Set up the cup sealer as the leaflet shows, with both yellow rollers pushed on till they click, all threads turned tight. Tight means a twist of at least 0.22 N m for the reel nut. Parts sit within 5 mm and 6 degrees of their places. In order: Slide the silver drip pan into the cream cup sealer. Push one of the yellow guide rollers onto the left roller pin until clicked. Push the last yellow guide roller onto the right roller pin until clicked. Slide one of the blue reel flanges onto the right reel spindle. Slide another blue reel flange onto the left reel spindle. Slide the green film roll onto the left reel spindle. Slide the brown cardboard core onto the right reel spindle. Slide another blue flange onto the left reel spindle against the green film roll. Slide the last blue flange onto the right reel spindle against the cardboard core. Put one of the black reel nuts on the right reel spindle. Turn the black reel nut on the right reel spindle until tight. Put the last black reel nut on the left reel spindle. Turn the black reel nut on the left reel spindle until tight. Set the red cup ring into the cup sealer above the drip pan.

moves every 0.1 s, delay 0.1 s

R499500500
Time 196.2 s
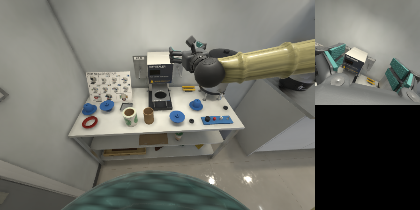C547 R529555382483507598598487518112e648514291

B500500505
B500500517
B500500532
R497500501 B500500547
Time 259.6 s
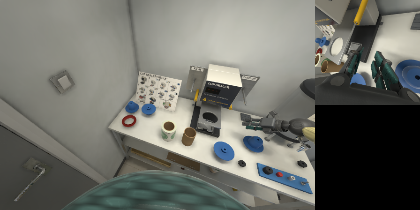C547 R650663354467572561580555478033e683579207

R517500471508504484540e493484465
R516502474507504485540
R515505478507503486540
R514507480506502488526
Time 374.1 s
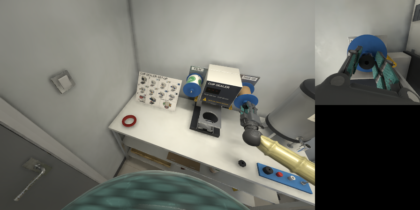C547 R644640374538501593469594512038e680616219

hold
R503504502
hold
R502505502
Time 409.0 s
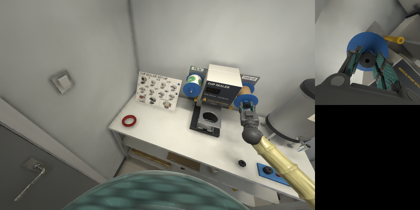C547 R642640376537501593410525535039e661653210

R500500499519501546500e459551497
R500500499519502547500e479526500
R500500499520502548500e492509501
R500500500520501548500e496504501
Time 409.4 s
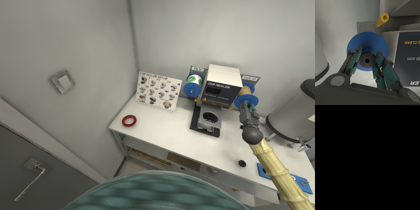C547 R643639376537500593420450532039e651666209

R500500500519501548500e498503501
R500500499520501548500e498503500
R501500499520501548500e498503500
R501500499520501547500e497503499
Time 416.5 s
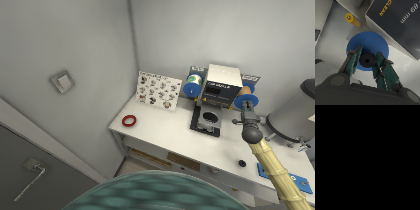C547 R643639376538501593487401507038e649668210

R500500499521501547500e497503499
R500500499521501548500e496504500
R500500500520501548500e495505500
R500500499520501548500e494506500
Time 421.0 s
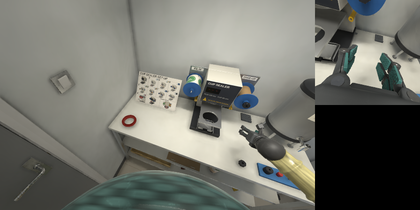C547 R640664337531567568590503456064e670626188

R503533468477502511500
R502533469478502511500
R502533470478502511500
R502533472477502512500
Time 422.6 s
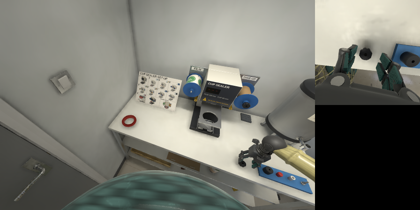C547 R642698312500600501586501449064e680608202

R495519499
R497520500e503497508
R498517499e501501505
R499511499e501500503
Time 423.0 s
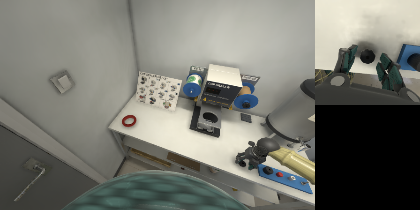C547 R640707311500600499586499449064e681605208

R500505500e501498502
Re501498500
hold
R499499500500501500460
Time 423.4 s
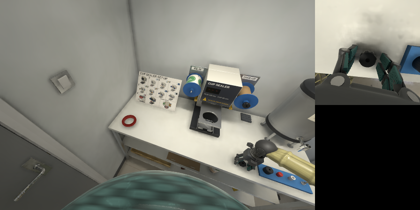C547 R640708311500600500586499449064e682605208

R499500500500501500460
R499500500500500500460
R499499500500499500461
hold
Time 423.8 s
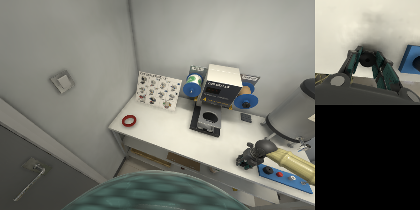C547 R640708311500600500586499449038e682605209

hold
hold
R500492500501497499500
R499482500502492498500
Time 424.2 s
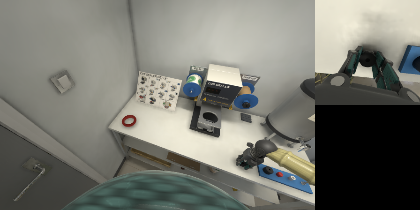C547 R640707311501600500587500451038e681605207

R498474500501484495500
R496469502500477492500
R494467505498475490500
R493467507495476488500
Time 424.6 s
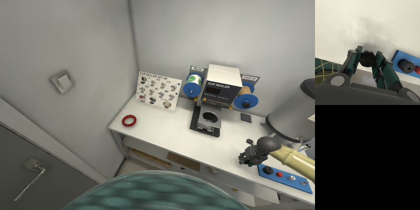C547 R638694312511599503597490480038e682600208

R491468509493477487500
R489470511492478488500
R488472511491479489500
R488473512490479489500
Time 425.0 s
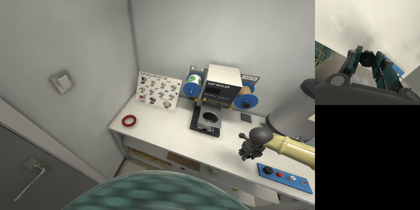C547 R634681317529596498595472516038e685581229

R487475514489478490500
R486476516488478490500
R485477517488479491500
R484478518488479492500
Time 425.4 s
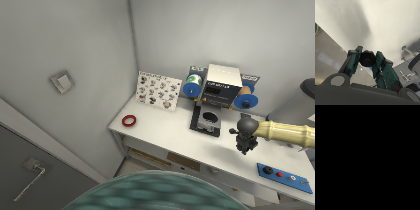C547 R628670323544589495578464551038e680559257

R483479519488478492500
R482480519488478492500
R481480521487477493500
R481481522487477493500
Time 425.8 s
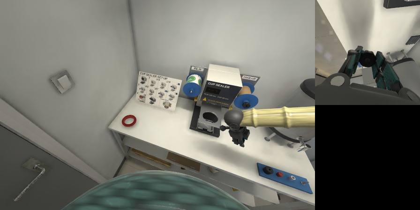C547 R621662332557582496551469580038e668542280

R481482522488478493500
R480484522488477493500
R479485523488477493500
R478485523488477493500e469481531
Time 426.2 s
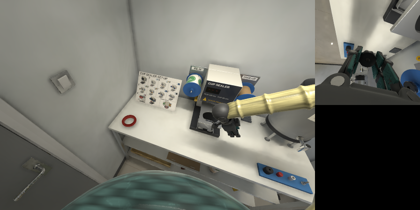C547 R611654344567575504512485598038e653531298

R477486524488476493500
R477487524489476493500
R477488525490476493500
R476488526490476493500
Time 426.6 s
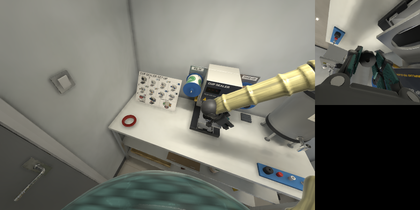C547 R602649353570569515479501598038e639523310

R475489526491476492500
R475490525492475491500e469487518
R475491525493475491500e470489516
R474492525494475490500e469488516
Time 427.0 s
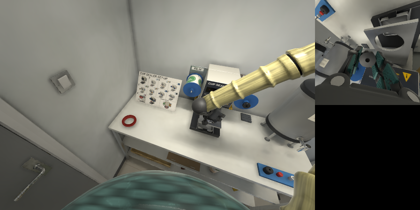C547 R591645365570563533445518582038e624517318

R474492526495475489500e467488515
R473493526496476489500e466489514
R473493526498476488500e465491514
R473494525499476487500e465493514
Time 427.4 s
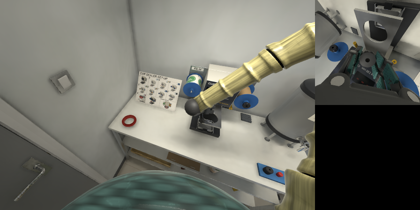C547 R578641378563552558423537551038e609512325

R473495525501476486500e463494514
R473496525503477485500e461497515
R473496524505479484500e459501517
R474497524507480483500e457505518
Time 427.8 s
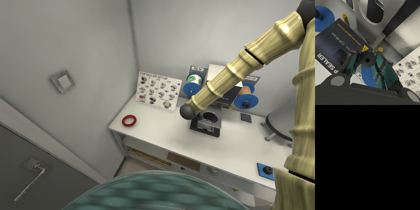C547 R566639389550535579420554527038e592511332

R475498524509481482500e453511520
R478498523511484481500e452515521
R485498520512488482500
R491500516511492484500
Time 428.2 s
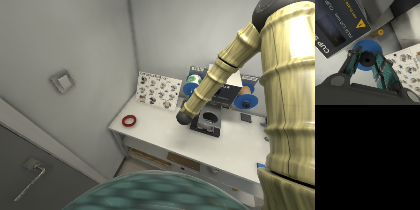C547 R559639398539513591431570520038e572517340

R496500511508496488500
R499499506505499493500
R500499502502500497500
R501500500501500499500
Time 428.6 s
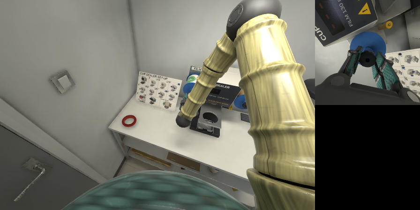C547 R557639401536500593439576523038e563521344

R501500500
hold
hold
hold
R500500501
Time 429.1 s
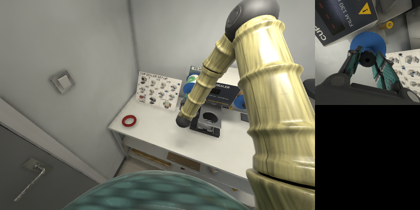C547 R558639401536500593439576523038e563521344

R501500503
R502501504500500499500
R502501505
R502501505
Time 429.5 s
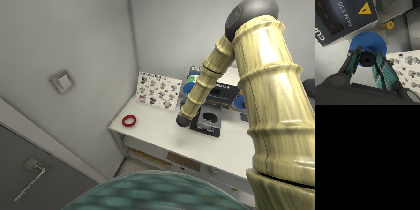C547 R558639403536499593440577523038e563522344

R502500505
R501500505
R501499505
R502499505
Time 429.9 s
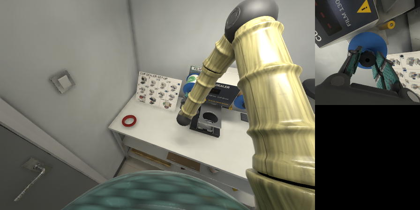C547 R559640405536500593440576523038e563522344

R500500500
hold
hold
R499499500
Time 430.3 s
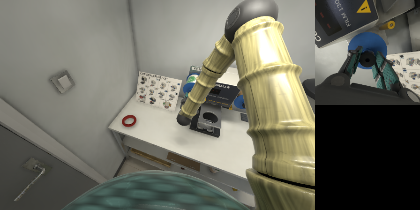C547 R559640405536499593440576523037e563522344

hold
hold
hold
R501500501
R501500502
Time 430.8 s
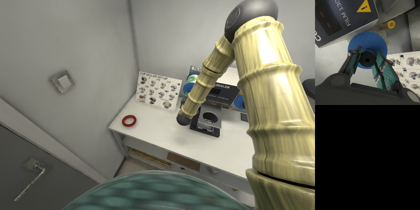C547 R559640405536499593440576523037e563522344

R501500502
R501500502
R501500502
R501500501
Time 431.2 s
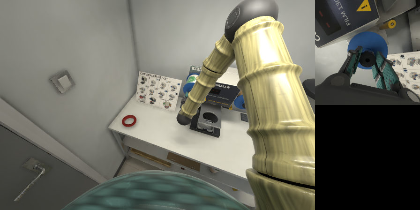C547 R559639406536499593440576523037e563522344

R501500501
R501500502
R501500502
R501501502
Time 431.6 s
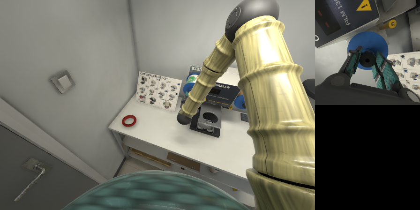C547 R560639407535499593440576523037e564522344

hold
hold
R502501503
R502500503
R502500504
hold
R501500503
hold
R502500503
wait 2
R501501503
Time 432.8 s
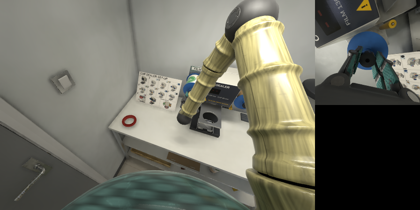C547 R560639407536499593440577523037e563522344

hold
R500500504
R501499503
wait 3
R502498503
R503499503
R503500502
hold
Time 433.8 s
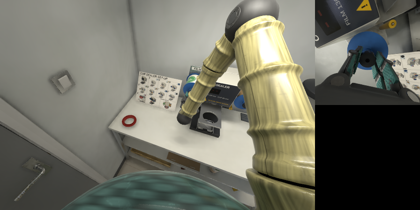C547 R560639407535500594440576523037e564522344

hold
R503501503
R503502503
R502502503
R502503503
R501503503
hold
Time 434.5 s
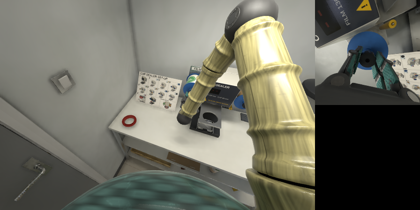C547 R560639407535499593440577523037e563522345

R500502504
R500501504
R500499504
R500498503
R501497503
hold
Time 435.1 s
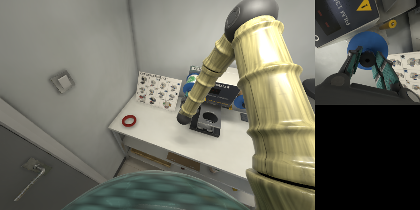C547 R560639407536500593440577523037e563522344

hold
R501498503
R500497503
R500496503
R501495503
hold
R500500500
hold
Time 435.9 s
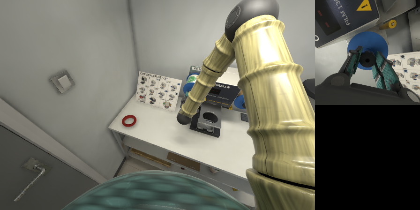C547 R560639406536500593440577523037e563522344

hold
hold
hold
R500499500508500522507
R500499500517500545500e567518499
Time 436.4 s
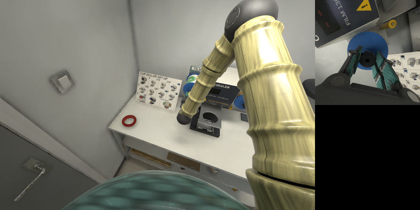C547 R560639407536500593424559529037e569523344

R500499500521499553500
R500499500520500553500e575533494
R500499500520500554500
R500499500520499553500
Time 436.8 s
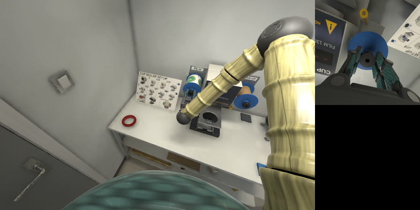C547 R559639406536500593407487535038e601537341

R500499500520500553500
R500499500520500553500
R500499500521500553500e550550483
R500498500521500553500
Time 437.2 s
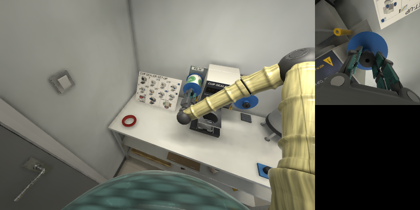C547 R559639407536500593449416520038e625557335

R500498500521499554500
R501498500521500554500
R501498500521500553500
R501498500521500553500
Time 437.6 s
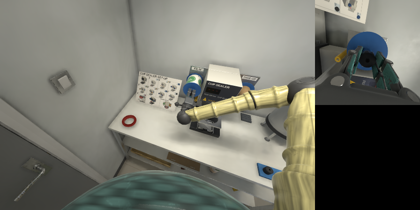C547 R559640406535500594527404490038e639577327

R501498500521500553500
R501498500521500552500e516545481
R501498500521500553500
R501498500521500553500
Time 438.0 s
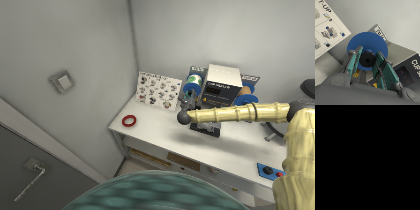C547 R559640407535500594586460468038e646596319

R501498500521500553500
R502498500520500553500
R502498500520500553500
R502499500521501553500
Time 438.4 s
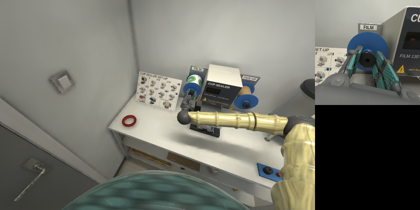C547 R559640407535500594584544468038e649612312

R502499500521501554500
R502499500520500550500e499534484
R502499500512501531500
R502499500504501511500
